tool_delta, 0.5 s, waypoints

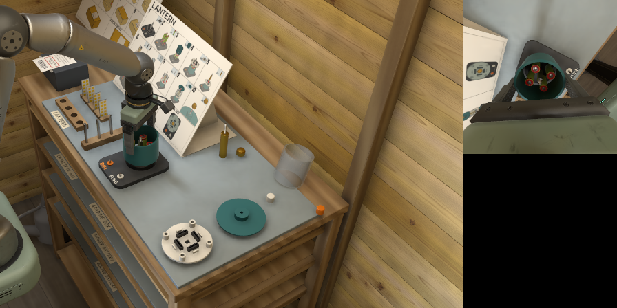R -160 997 1168, 0 100 0, -41 0 -91, 94. Camera 1100, 5 66 75, 100 -8 0

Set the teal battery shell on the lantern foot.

R500500504500500500495
